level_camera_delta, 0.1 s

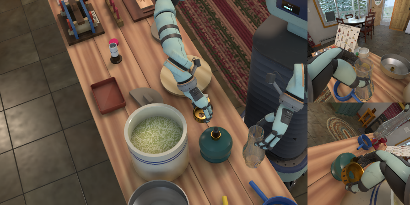R 35 1216 825, 0 100 0, 58 0 -81, 51, tips 13 7 104, 19 71 105, 4 70 105. L 181 1052 624, -64 77 2, 2 -1 100, 36, tips 13 -14 104, 18 -63 105, 4 -62 105. Base. Camera 1367, -8 81 58, 99 10 0

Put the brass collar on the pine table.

R485544521500522500485t501516499i499489500m500494499 L501500500500500500485t501488498i500508499m500504499 B500500500
